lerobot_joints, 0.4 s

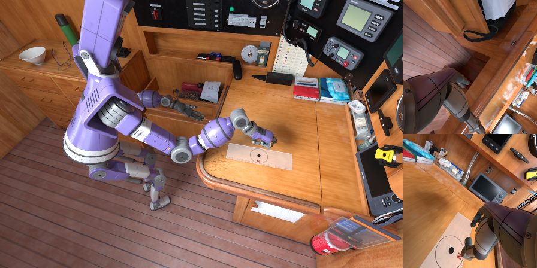R joints 59 21 9 86 -6 -79 25, 611 -445 177, 11 -10 -99, 75 -64 14, 17, tips 17 24 106, 17 69 108, 7 44 75, -10 40 66. L joints 28 25 -33 101 45 -23 133, 486 6 78, 53 -83 19, -37 -2 93, 96, tips 15 12 123, 21 -106 124, 4 -106 125, -13 -107 121. Torso joints 409. Camera 140 -800 958, 24 57 -78, 88 -46 -6
{"right_j1.pos": 59.3, "right_j2.pos": 21.3, "right_j3.pos": 8.9, "right_j4.pos": 85.5, "right_j5.pos": -5.6, "right_j6.pos": -79.3, "right_j7.pos": 25.4, "right_grip.pos": 18, "right_thumb_x.pos": 17.0, "right_thumb_y.pos": 24.4, "right_thumb_z.pos": 106.1, "right_index_x.pos": 17.1, "right_index_y.pos": 68.8, "right_index_z.pos": 107.7, "right_middle_x.pos": 6.6, "right_middle_y.pos": 43.7, "right_middle_z.pos": 74.6, "right_ring_x.pos": -10.1, "right_ring_y.pos": 40.3, "right_ring_z.pos": 65.7, "left_j1.pos": 27.6, "left_j2.pos": 25.1, "left_j3.pos": -33.4, "left_j4.pos": 100.9, "left_j5.pos": 45.2, "left_j6.pos": -22.6, "left_j7.pos": 132.6, "left_grip.pos": 100, "left_thumb_x.pos": 15.1, "left_thumb_y.pos": 12.3, "left_thumb_z.pos": 123.0, "left_index_x.pos": 21.0, "left_index_y.pos": -105.6, "left_index_z.pos": 124.2, "left_middle_x.pos": 3.8, "left_middle_y.pos": -106.2, "left_middle_z.pos": 125.1, "left_ring_x.pos": -12.6, "left_ring_y.pos": -106.8, "left_ring_z.pos": 121.4, "t1.pos": 409.5}

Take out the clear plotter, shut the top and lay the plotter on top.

{"right_j1.pos": 59.7, "right_j2.pos": 21.7, "right_j3.pos": 8.4, "right_j4.pos": 89.2, "right_j5.pos": -7.0, "right_j6.pos": -79.9, "right_j7.pos": 25.5, "right_grip.pos": 18, "right_thumb_x.pos": 17.1, "right_thumb_y.pos": 24.3, "right_thumb_z.pos": 106.0, "right_index_x.pos": 17.1, "right_index_y.pos": 69.0, "right_index_z.pos": 107.8, "right_middle_x.pos": 6.6, "right_middle_y.pos": 43.8, "right_middle_z.pos": 74.8, "right_ring_x.pos": -10.1, "right_ring_y.pos": 40.3, "right_ring_z.pos": 65.8, "left_j1.pos": 27.6, "left_j2.pos": 25.1, "left_j3.pos": -33.4, "left_j4.pos": 100.9, "left_j5.pos": 45.2, "left_j6.pos": -22.7, "left_j7.pos": 132.6, "left_grip.pos": 100, "left_thumb_x.pos": 15.0, "left_thumb_y.pos": 12.0, "left_thumb_z.pos": 123.1, "left_index_x.pos": 20.9, "left_index_y.pos": -105.4, "left_index_z.pos": 123.8, "left_middle_x.pos": 3.9, "left_middle_y.pos": -105.9, "left_middle_z.pos": 124.9, "left_ring_x.pos": -12.7, "left_ring_y.pos": -106.7, "left_ring_z.pos": 122.1, "t1.pos": 409.5}
